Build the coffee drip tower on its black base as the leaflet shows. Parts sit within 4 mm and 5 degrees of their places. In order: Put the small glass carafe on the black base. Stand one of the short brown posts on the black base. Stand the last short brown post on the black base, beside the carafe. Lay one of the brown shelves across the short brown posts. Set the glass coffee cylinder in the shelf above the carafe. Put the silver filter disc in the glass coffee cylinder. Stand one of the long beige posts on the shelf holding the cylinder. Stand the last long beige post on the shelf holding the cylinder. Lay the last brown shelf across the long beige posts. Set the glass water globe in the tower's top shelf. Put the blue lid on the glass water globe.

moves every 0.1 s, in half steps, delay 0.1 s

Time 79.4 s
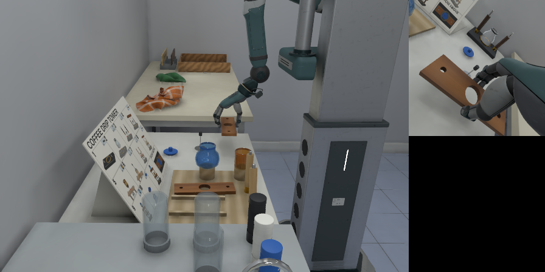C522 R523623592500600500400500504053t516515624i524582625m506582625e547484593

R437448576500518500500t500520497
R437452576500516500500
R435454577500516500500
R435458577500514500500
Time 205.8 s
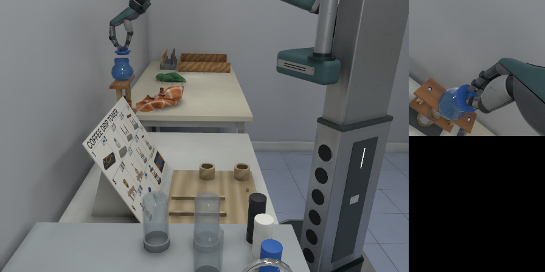C522 R424548583501600500400501499007t515535624i524557626m506557625e540485588

hold
hold
hold
R500508500
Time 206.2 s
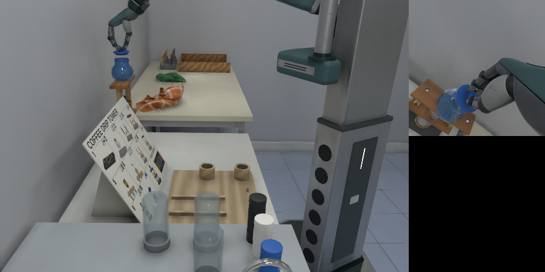C522 R422548583500600500400500499007t515535624i524557626m506557625e539487588

R500518498
R500522498
R500520500
R500518502
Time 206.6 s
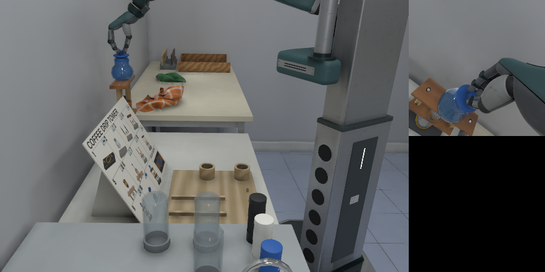C522 R422551583500600500400500499007t515535624i524557626m506557625e539488588

R500516502
R500510500
hold
hold
